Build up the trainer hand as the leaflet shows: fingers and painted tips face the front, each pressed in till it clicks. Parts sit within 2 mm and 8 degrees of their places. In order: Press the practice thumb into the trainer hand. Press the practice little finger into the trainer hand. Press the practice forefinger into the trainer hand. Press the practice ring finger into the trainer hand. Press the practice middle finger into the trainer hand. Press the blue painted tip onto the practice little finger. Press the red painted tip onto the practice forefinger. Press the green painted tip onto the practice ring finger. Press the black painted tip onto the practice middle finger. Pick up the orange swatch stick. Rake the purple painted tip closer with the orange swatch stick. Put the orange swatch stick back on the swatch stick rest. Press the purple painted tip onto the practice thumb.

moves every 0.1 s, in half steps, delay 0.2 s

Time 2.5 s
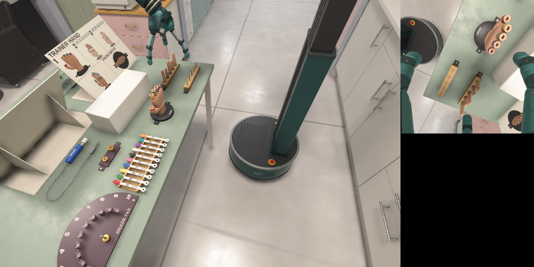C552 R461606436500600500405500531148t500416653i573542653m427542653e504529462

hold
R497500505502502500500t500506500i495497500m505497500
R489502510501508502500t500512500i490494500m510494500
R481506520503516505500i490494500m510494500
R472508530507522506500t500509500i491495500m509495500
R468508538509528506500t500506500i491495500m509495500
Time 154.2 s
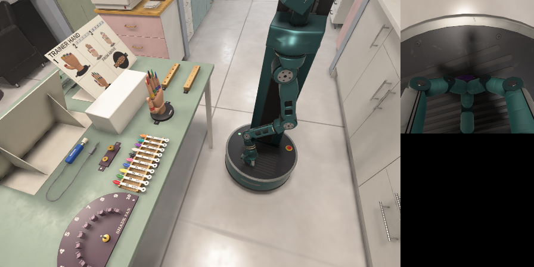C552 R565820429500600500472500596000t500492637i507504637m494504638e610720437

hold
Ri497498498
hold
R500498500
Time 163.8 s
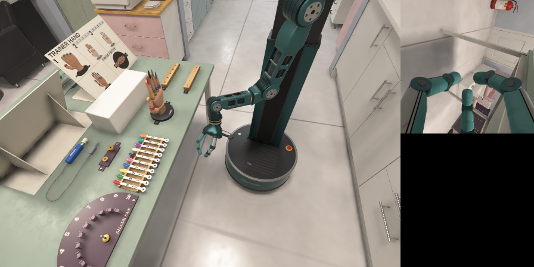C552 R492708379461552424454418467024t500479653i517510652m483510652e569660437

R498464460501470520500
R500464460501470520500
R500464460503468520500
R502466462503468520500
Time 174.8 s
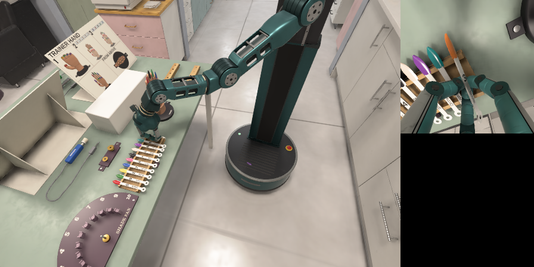C552 R440668377500600500596500528000t500493653i506504652m493504653e517616410

hold
hold
hold
hold
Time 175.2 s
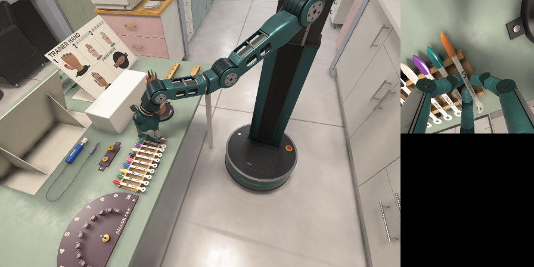C552 R440668377500600500596500528012t500486652i512507652m488507652e517616410

hold
hold
hold
Rt500505500i496498500m504498500
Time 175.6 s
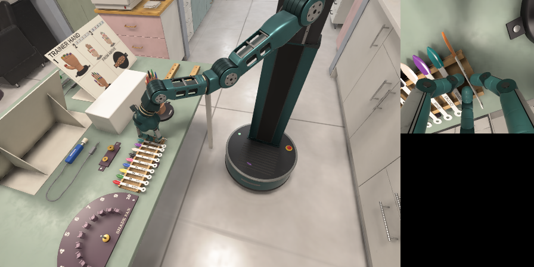C552 R440668377500600500596500528012t500485652i512507652m488507652e517616410

hold
Rt500505500i496498500m504498500
Rt500505500i495497500m504497500
Rt500500499i500500499m505497500
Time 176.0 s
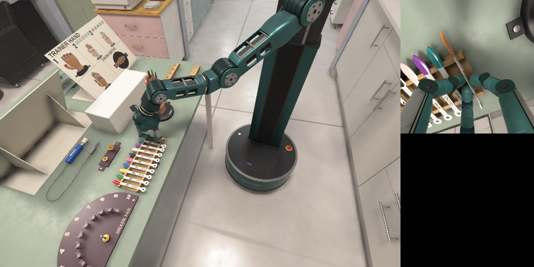C552 R440668377500600500596500528007t500489652i510506653m490506653e517616410

Rt500499500
Rt500504498i494496497m504497497
Rt500510496i487492494m510494493
Rt500514493i481489489m515492489
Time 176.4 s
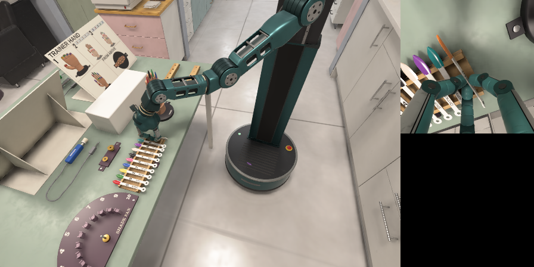C552 R440668377500600500596500528004t500490652i511506653m493504653e517616410

Rt500514493m515491489
R500496500t500513493i482490488
R500492500
R500484500
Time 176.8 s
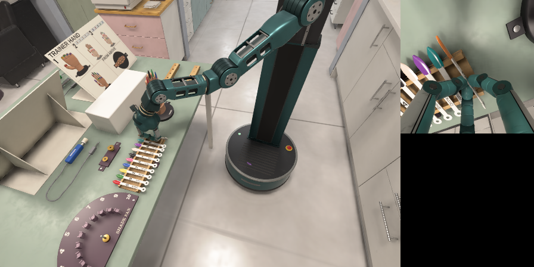C552 R440668377500600500596500528000t500493652i509505653m494503652e517616410

R500476500
R500470500
R500468500
R500470500
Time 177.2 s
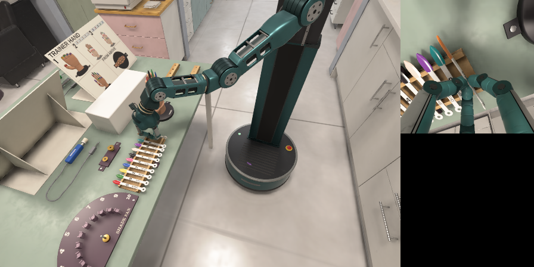C552 R440665377500600500596500528000t500493652i509505653m494503652e517615409

R500478500
R500488500
hold
hold
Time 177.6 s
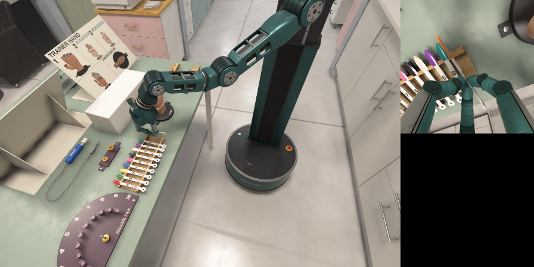C552 R440659377500600500596500528000t500493652i509505653m494503652e516614409

R502498500
R508486500498500500500
R516472501498502502500
R526456503498506506500
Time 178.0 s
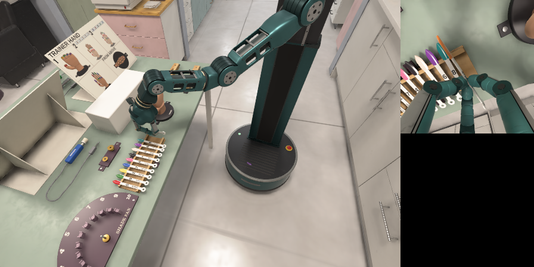C552 R440658377500600500596500528000t500493652i509505653m494503652e516614409

R536446503500508508500
R544452498500510508500
R550462492502510506500
R559480486502510502500
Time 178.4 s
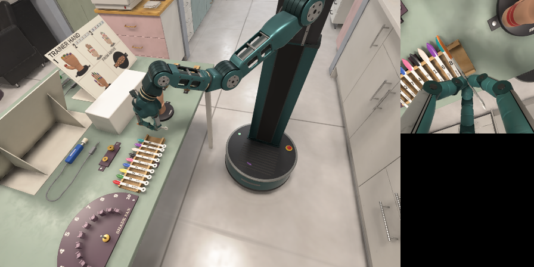C552 R445649377496600499597505525000t500493652i509505653m494503652e519619409

R565500479500510500500
R575518473500512496500
R583530469500512492500
R583542469500510490500
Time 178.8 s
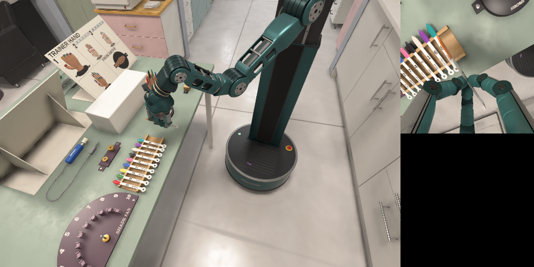C552 R460645374492600499598508516000t500493652i509505653m494503652e528628405

R579550471500508490500
R577554473502508490500
R575558477502508490500
R571564483502508490500
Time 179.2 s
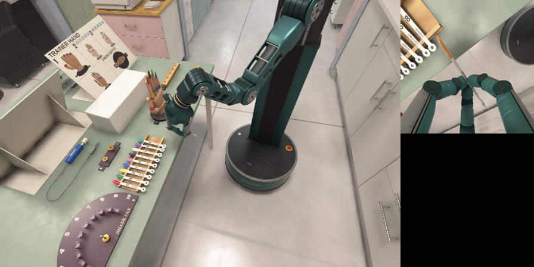C552 R476653368498600499600502509000t500493652i509505653m494503652e536635403

R569570487504508490500
R564574493504508490500
R562578496504508490500
R560580502506508492500
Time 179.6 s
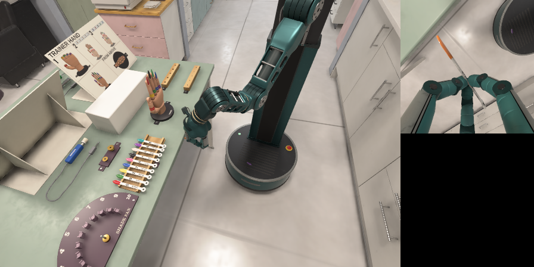C552 R492667363505600502600495503000t500493652i509505653m494503652e547642403

R556580508506510494500
R556580512506510494500
R557580516506508496500
R555578524508508498500
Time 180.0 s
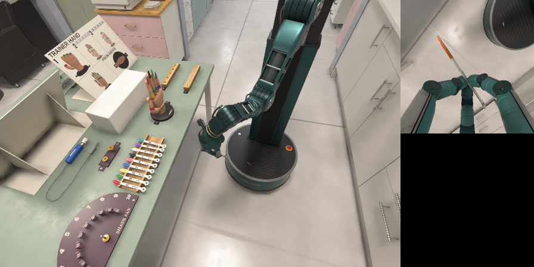C552 R505684364511599505599490496000t500493652i509505653m494503652e556649407

R555576530508510500500
R555576534508510502500
R553574538510510502500
R550572544510510504500
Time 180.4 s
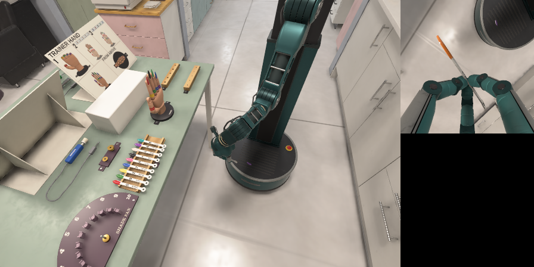C552 R518702369513599510599488488000t500493652i509505653m494503652e565654414

R546570552508510508500
R540568560508510512500
R535566563509508514500
R529564569507506516500
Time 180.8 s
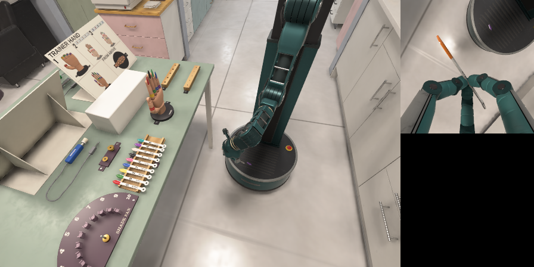C552 R529718379510598516598494480000t500493652i509505653m494503652e574659423

R523562573507506518500
R519558577505506520500
R515556581505502522500
R509550578503500524500
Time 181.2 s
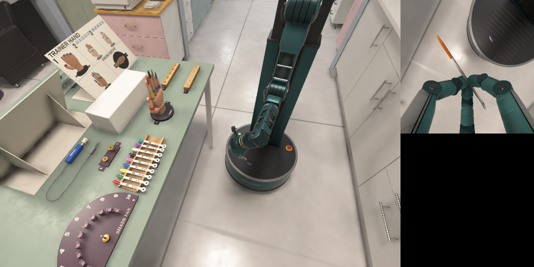C552 R536734396497597522596509474000t500493652i509505653m494503652e583661437

R507544570501498524500
R508538558501496520500
R508536544503498516500
R509532524506500512500
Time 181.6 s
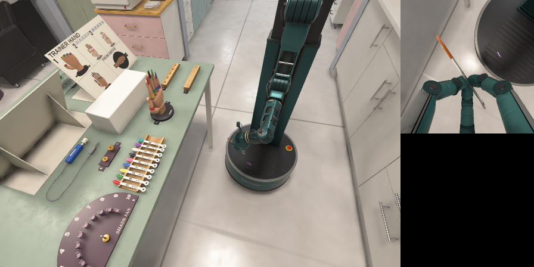C552 R537744411482595524593525474000t500493652i509505653m494503652e587662446

R514526513506502508500
R521518517504502506500
R531514531
R546512548
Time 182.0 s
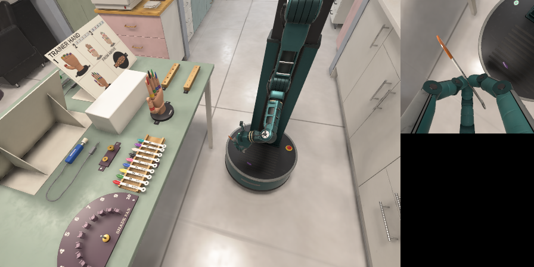C552 R539751418472592527591535476000t500493652i509505653m494503652e587661446

R560512560
R561512565
R556512558500502498500
R548510548
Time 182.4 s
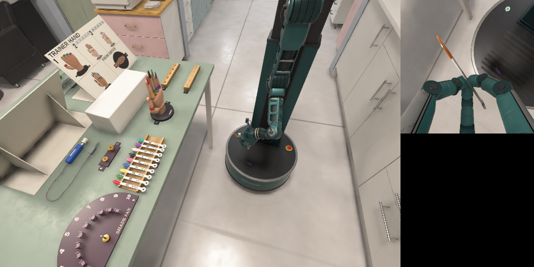C552 R549753427470591528590537476000t500493652i509505653m494503652e586661454

R538508540
R527506527
R517504519
R510502508
